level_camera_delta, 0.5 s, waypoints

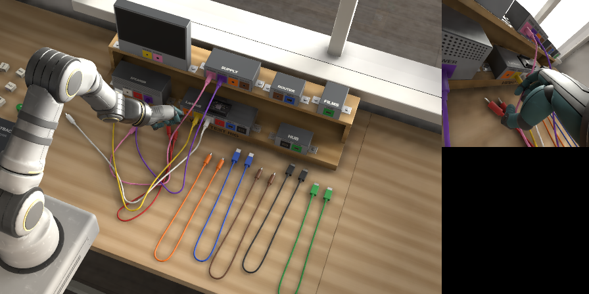R -86 1335 967, 17 97 15, 95 -21 24, 12, tips 14 22 90, 15 57 92, 5 37 62. Base. Camera 2160, 3 83 56, 100 -4 0

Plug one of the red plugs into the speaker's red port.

R501545509500499500501t500499500i500500500m500500500 B500500500
